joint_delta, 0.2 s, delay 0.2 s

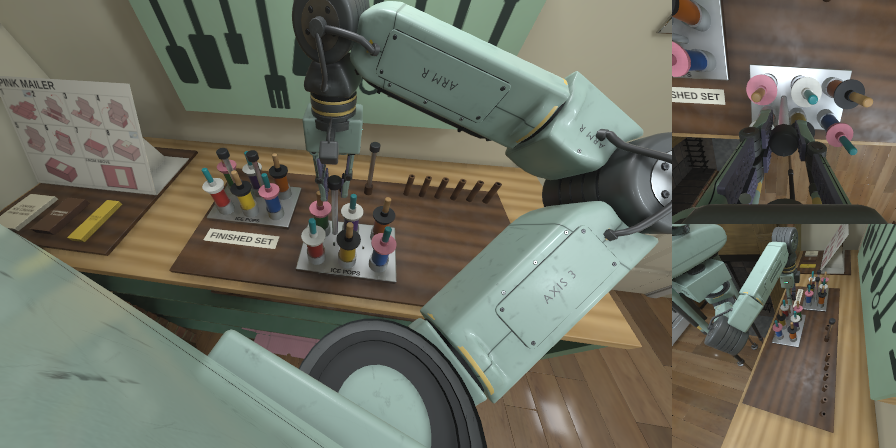R joints 35 109 -58 120 -56 106 -105, 514 178 214, 0 -1 -100, 36 -93 0, 25. Torso joints 612. Base. Head 26 52. Camera 224 33 514, 55 27 -79, 44 -90 0

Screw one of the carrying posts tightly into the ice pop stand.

R503485484521483486505476
